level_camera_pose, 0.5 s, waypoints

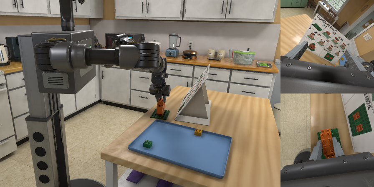R 135 442 1197, 17 83 54, 96 0 -29, 31. L 106 218 1470, 90 28 -34, -21 -40 -89, 110. Camera 537, 1 32 95, 100 -2 0
R534610549517583554596500471031 L527554618590528466479460411110

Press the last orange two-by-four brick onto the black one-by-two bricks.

R534615549516584552596500471000 L527554618590528465478460411110
